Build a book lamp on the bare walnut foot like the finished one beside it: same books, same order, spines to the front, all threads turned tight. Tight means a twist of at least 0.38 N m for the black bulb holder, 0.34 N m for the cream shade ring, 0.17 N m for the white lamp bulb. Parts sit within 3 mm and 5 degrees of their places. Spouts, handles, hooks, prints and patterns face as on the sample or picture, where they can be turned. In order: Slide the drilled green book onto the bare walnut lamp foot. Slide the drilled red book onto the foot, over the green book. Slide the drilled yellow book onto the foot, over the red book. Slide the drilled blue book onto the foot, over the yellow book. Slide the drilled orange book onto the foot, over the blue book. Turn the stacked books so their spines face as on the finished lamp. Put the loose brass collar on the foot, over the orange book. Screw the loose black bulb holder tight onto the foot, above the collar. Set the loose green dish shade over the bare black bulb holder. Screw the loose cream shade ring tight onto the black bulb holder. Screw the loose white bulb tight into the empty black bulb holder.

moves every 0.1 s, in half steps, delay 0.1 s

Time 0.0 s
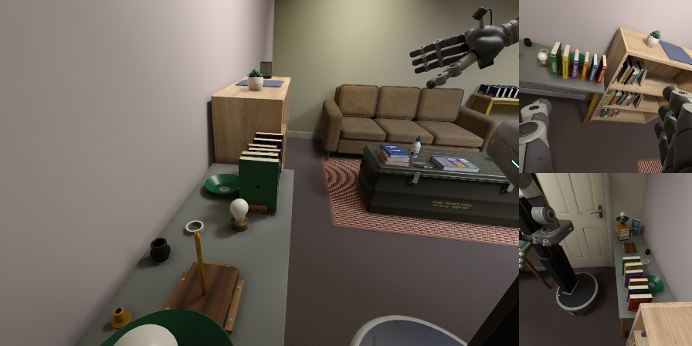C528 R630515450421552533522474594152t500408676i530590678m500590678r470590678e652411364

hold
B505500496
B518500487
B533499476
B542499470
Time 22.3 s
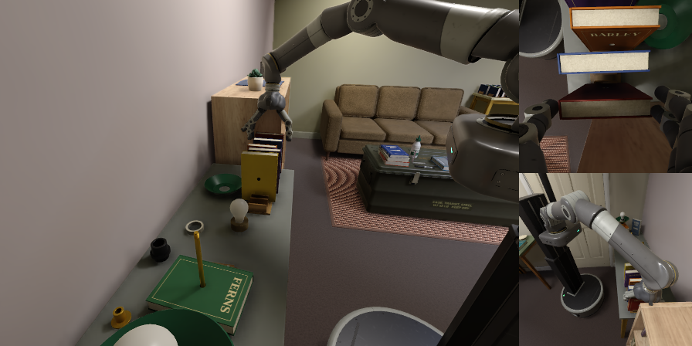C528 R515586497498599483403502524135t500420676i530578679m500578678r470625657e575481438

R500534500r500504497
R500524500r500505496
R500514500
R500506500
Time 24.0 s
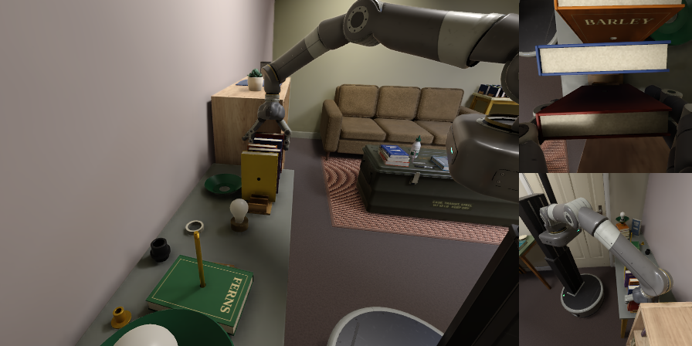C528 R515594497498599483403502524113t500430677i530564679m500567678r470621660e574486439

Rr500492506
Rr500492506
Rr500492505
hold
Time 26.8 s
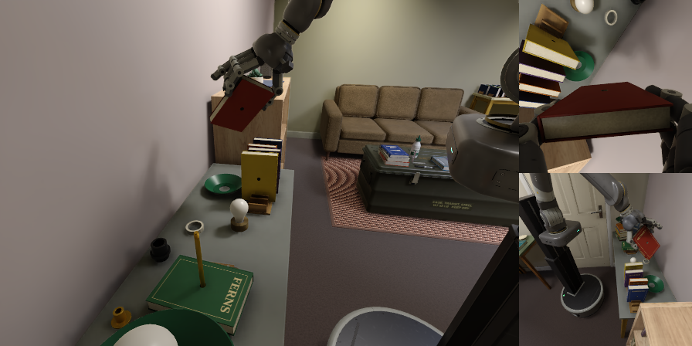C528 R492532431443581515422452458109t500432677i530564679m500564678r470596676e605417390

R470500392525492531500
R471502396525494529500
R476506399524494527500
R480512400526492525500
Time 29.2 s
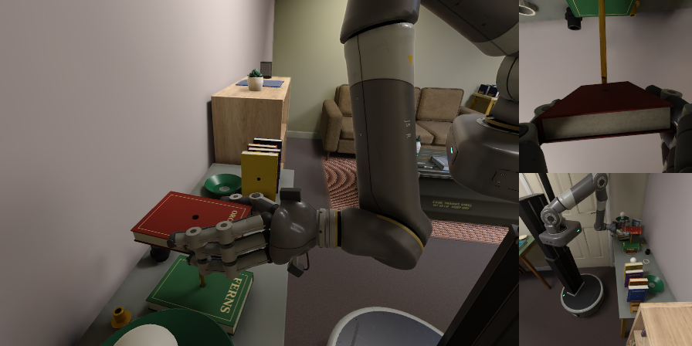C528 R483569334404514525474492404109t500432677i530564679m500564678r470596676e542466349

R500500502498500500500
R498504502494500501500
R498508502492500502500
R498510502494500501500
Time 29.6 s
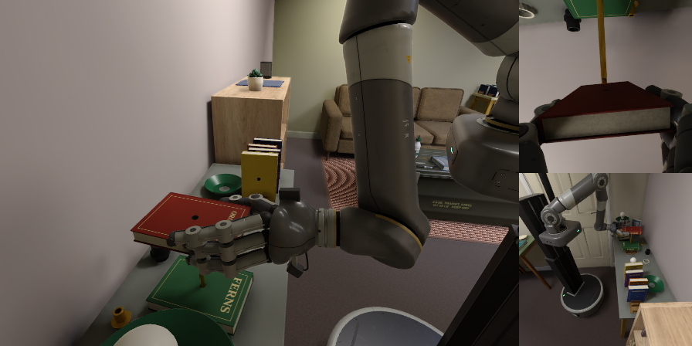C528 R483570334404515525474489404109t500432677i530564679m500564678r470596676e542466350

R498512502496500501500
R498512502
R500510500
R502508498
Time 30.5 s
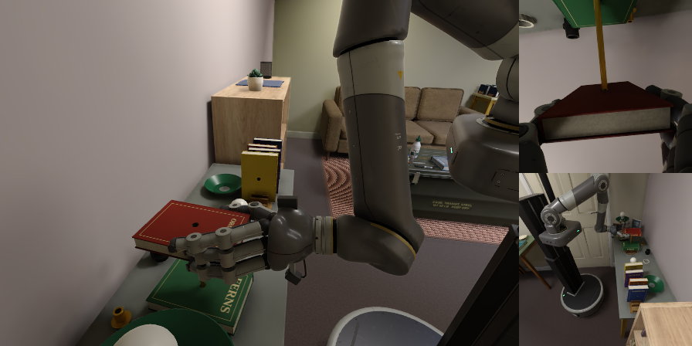C528 R483574335404515524474486405109t500432677i530564679m500564678r470596676e540470349

R500518500498500500500e491520506
R500536500
R500554502498498500500
R500572500498498500500
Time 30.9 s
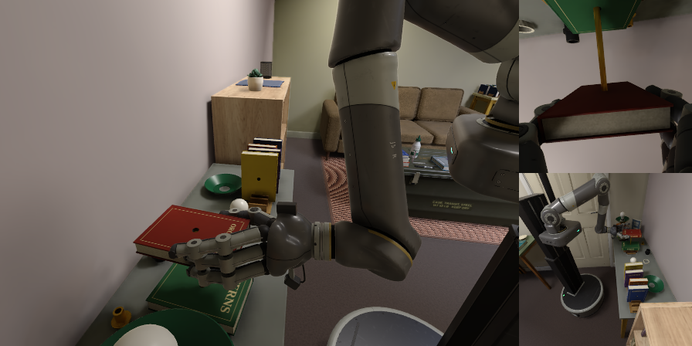C528 R483579335404515524473485405109t500432677i530564679m500564678r470596676e538475350

R500582500498500500500e481580488
R502582500496500499500e485580495
R502574502
R502560502
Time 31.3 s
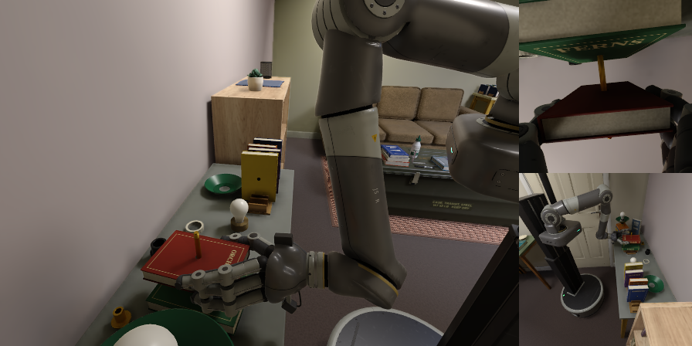C528 R482596334404516524474483405109t500432677i530564679m500564678r470596676e534492347

R502544500498500500500
R502526500
R500514502500500498500t500524500i500479500m500480500r500499500
Rt500508501i500493501m500493501
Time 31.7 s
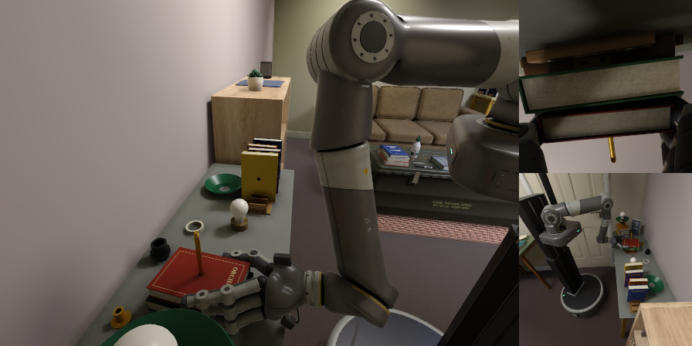C528 R483607335404516524474482405109t500432677i530564679m500564678r470596676e534502345

Rt500499500i500501500m500501500r500501500
R502500500t500498500i500502500m500502500r500501500
Rt500497500i500503500m500503500
Rt500496500i500504500m500505500
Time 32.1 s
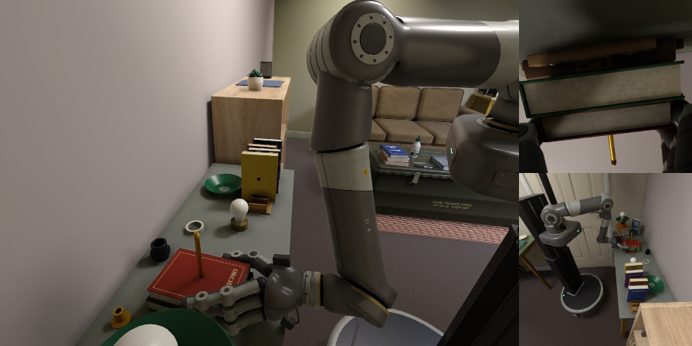C528 R483607335404517523474482405112t500430677i530566679m500565678r470597676e534502345

Rt500487500i500514500m500514500r500513492
Ri500514500m500514500r500520487
Rt500492499i500510499r500520487
Rr500516489
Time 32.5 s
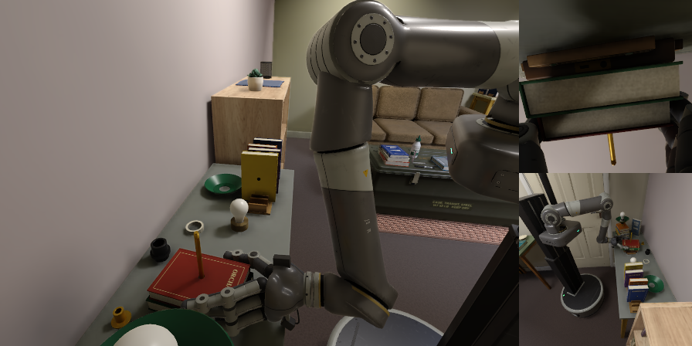C528 R483607335404517523474482405135t500419677i530578679m500577679r470607670e534502345

Rr500510493
Rr500505495
Rr500502498
Rr500503497
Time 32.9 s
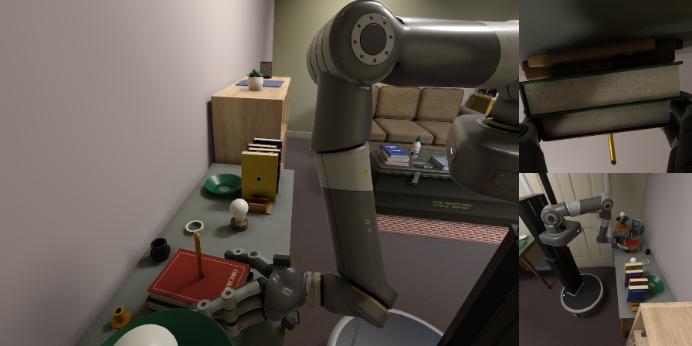C528 R483607335404517523474482405140t500417676i530581678m500581679r470622659e534502345

Rr500503497
Rr500505496
R502498500
R508494498
R520480496
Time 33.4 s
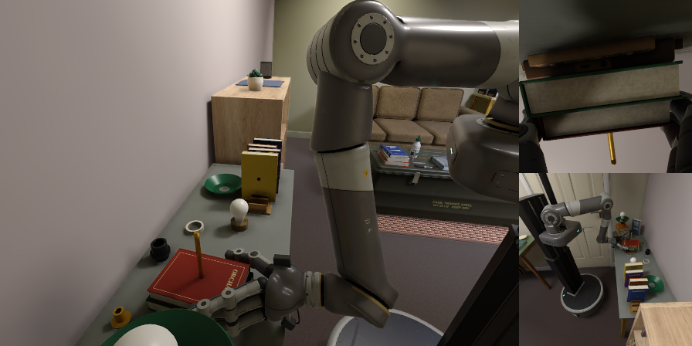C528 R483607334404517523474482405141t500417676i530582678m500581679r470623659e534502345

R531464493e501472504
R541450499494500499500
R541440511485502497500t500499500i500501500m500502499
R530444536472504494500
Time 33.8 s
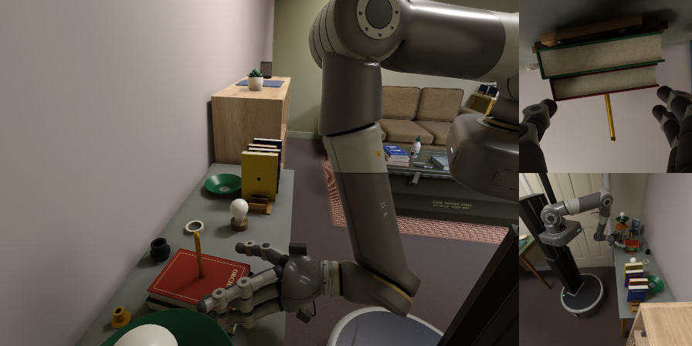C528 R490598334404519522474479406141t500417676i530582678m500581679r470623658e534495346

R517452562459506490500t500499500e510414586
R507460587450508486500e522406618
R501466600443508484500
R501468600439508485500
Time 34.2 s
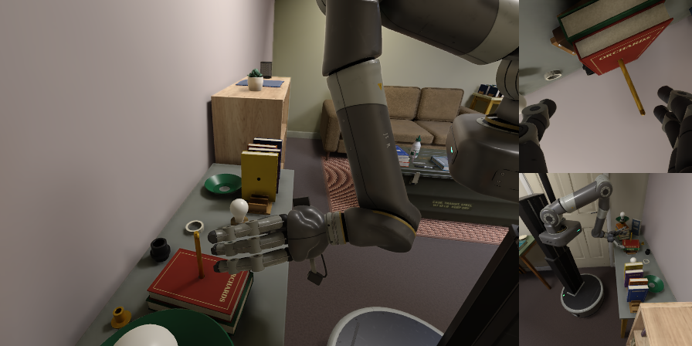C528 R494588349408534519466452419144t500415676i530583678m500583678r470623658e537476364

R501470598439508485500
R500470596441508482500
R500470594441508482500
R503472587443512484500
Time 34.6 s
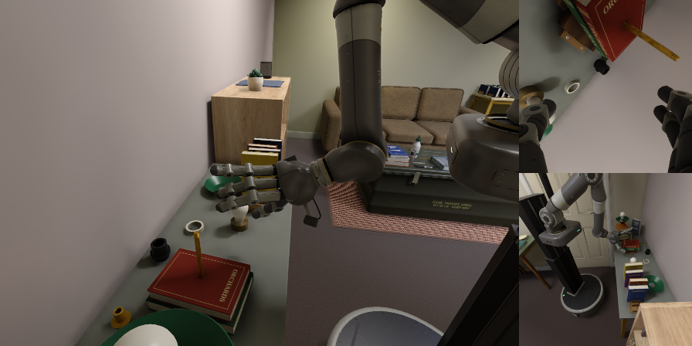C528 R494582370414550505454426450144t500415676i530583678m500583678r470623658e552454389

R504474583445518483500
R502476573445526483500
R502476565445530483500
R504476554450534484500
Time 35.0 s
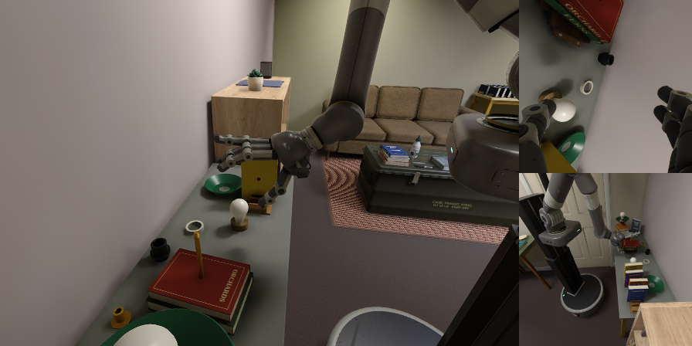C528 R495577386420560496440420493144t500415676i530583678m500583678r470623658e572442406

R506478546454540485500
R505480534455546483500
R506482525457550481500
R507482521459552480500
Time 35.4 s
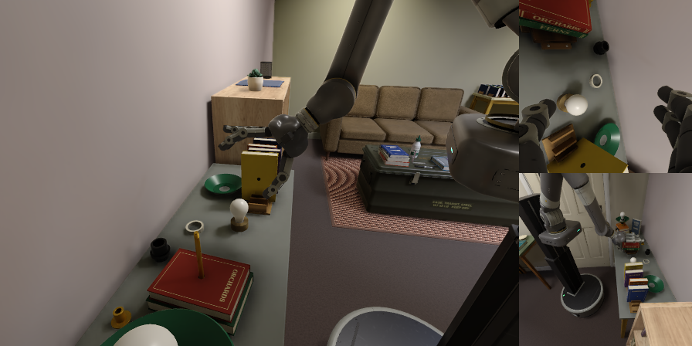C528 R497572396427569498437434541144t500415676i530583678m500583678r470623658e585436411

R506482519459552480500
R507482521459554480500
R507482523461554480500
R507484521460552478500
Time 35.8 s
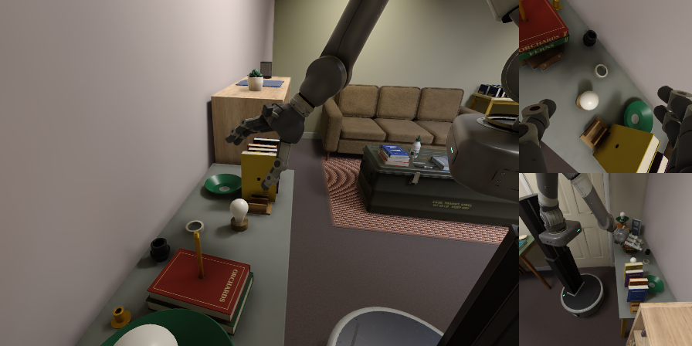C528 R499569401439579502455464582144t500415676i530583678m500583678r470623658e591430407

R507482521458552478500
R507482521459552480500
R507484521461552480500
R507484521460552478500
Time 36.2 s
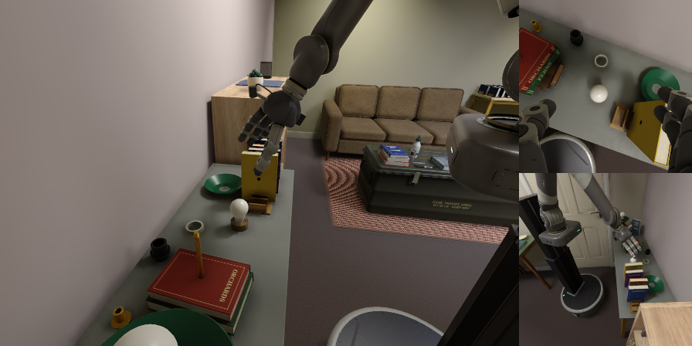C528 R500565405452588497490498599144t500415676i530583678m500583678r470623658e592426401

R507482521460552478500
R507482525460554478500
R509486525460554478500
R507490525460552478500
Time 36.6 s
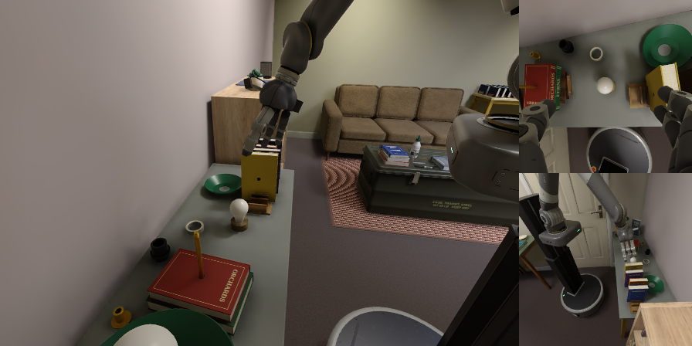C528 R502561410464592486534527590144t500415676i530583678m500583678r470623658e589424394

R506490529464552477500
R505492534468554474500
R503498534472556473500
R500502537476558473500
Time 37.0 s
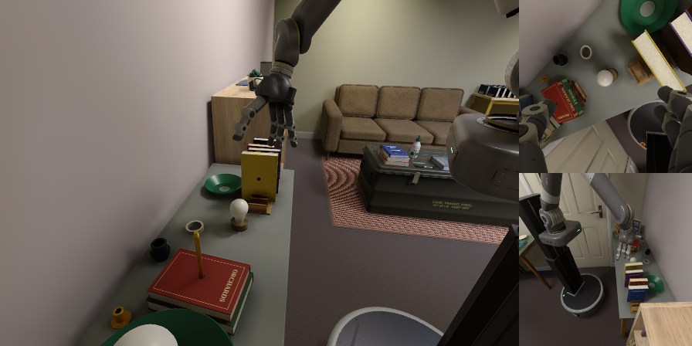C528 R504559416473593474572538558144t500415676i530583678m500583678r470623658e584427395

R501504541479558470500
R500508547483558467500
R497512550486558466500
R494518548489554468500
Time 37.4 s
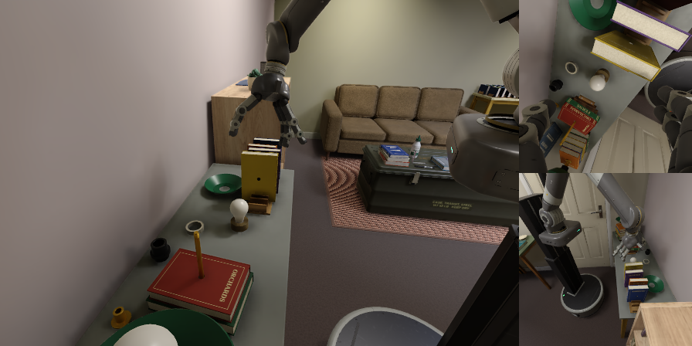C528 R504561426482594470596523514144t500415676i530583678m500583678r470623658e576433397

R495524544491546469500
R497530535494536475500
R497532525496526480500
R499526515498516490500
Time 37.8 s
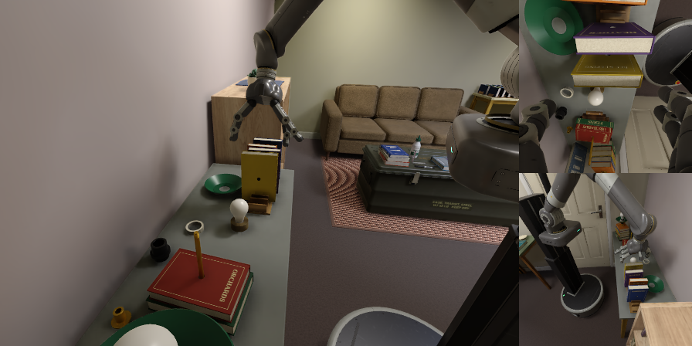C528 R503566435493595468598501480144t500415676i530583678m500583678r470623658e566443399

R499518506499506496500
R502510502
R500504500
hold
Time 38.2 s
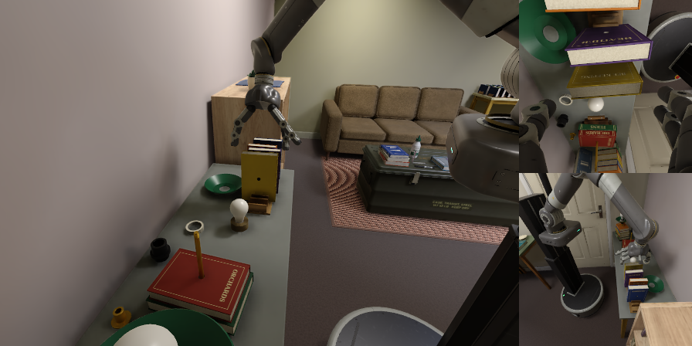C528 R503570436495594467597497476144t500415676i530583678m500583678r470623658e563447401

hold
R502504500
R502512500502496500500
R500524500502494500500
R500534498500494502500t500502500i500499500m500498500r500501499
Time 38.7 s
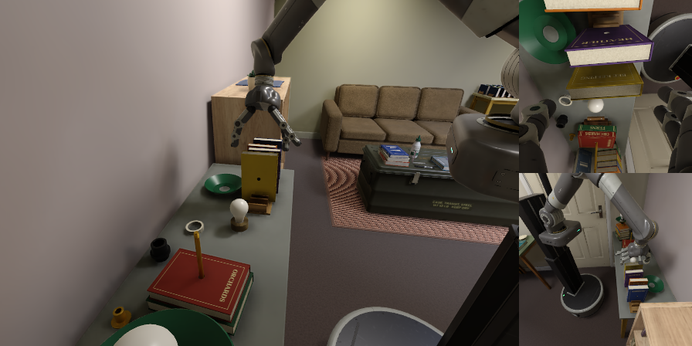C528 R503571436495595468597497477144t500415676i530583678m500583678r470623658e562448401

R500542500500496502500t500505501i500496501m500496501r500500499e493520516
R502544502500498500500t500501500i500499500m500499500r500501499e493522516
R502544500i500499500m500499500r500504497
R500544498t500499500r500503497
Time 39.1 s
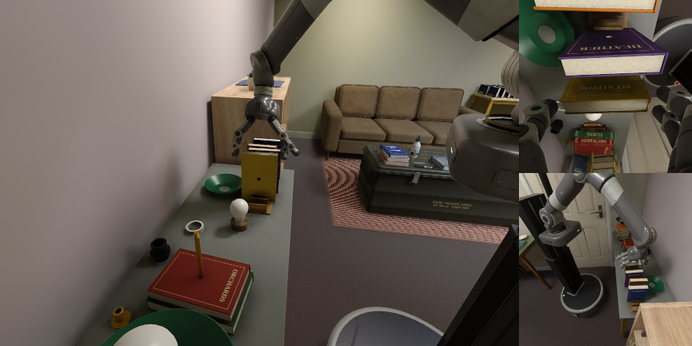C528 R504580436496595468598498480139t500418676i530580678m500580678r470621661e560452403

R498538500r500503497
R500532500r500501499
R500522500
R502512500
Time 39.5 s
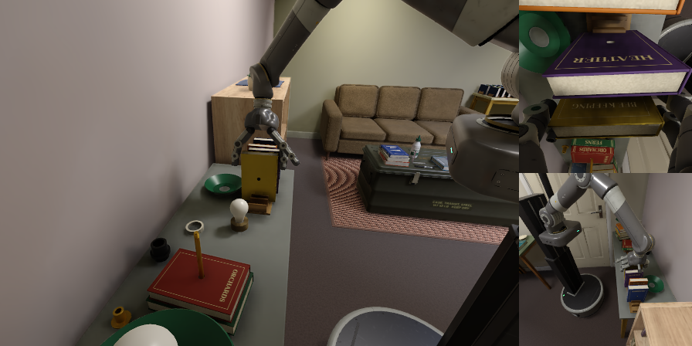C528 R503589436496595468598497480140t500417676i530580678m500580678r470624657e558457405

R500504500
hold
R500500500
Rt500504500i500496500m500496500
Rt500512500i500488500m500488500
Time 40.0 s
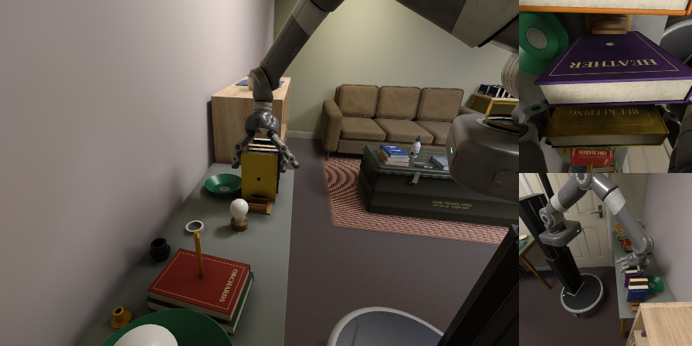C528 R503590436496595468598498480140t500417676i530580678m500580678r470625657e557458406

Ri500488500m500488500
Rt500509500i500488500m500488500
Rt500496500i500488500m500501500
Ri500500501m500499500
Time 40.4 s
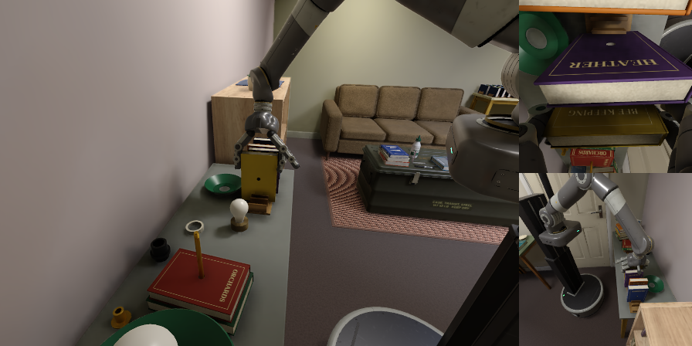C528 R503590436496595468598497480120t500426676i530567678m500569678r470625657e557458406

Rt500509502i500493501m500490501r500497503
Rt500526503i500484501m500479501r500493506
Rt500536502i500475500m500473501r500493506
Rt500532501m500472500r500492506
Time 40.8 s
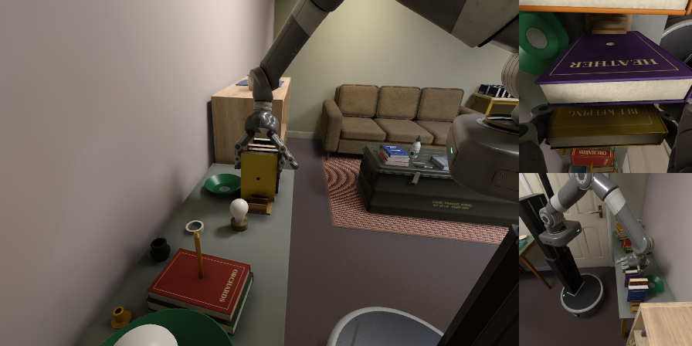C528 R503590436496595468598497480118t500427677i530566679m500568678r470620661e557458406

Rt500533500i500472499m500468500r500492506
Rr500492506
Ri500471499r500492505
R500498500m500468499r500492505
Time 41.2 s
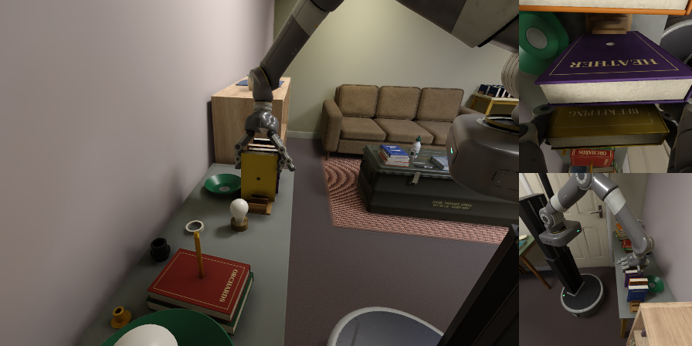C528 R503590436496595468598497480117t500429677i530566678m500569678r470611668e557458406

R500486500r500492505
R500470500r500492505
R499444494502498502500
R498422482505494505500
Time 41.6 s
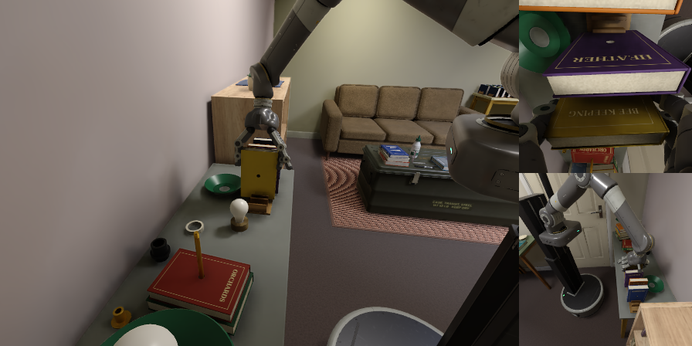C528 R503586436496595468598498480117t500429677i530566679m500569678r470601674e558457405

R492414463508490510500
R490418443514484515500
R485432419521478522500
R481446402526474527500
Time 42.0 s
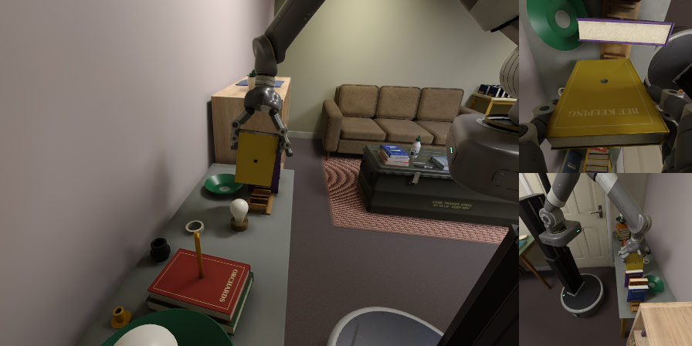C528 R501568426489596476599509490116t500429677i530566678m500568678r470599675e565441395

R479460392529472531500
R478468390529472531500
R479474394531472530500
R479480394533472532500
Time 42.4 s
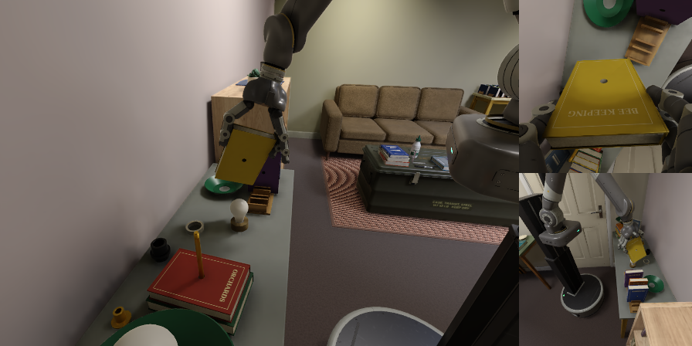C528 R496560403469595493594531516116t500428677i530565678m500568678r470599675e578426379

R481488396533474532500
R482494399535474531500
R483500403537476529500
R484506407537478529500
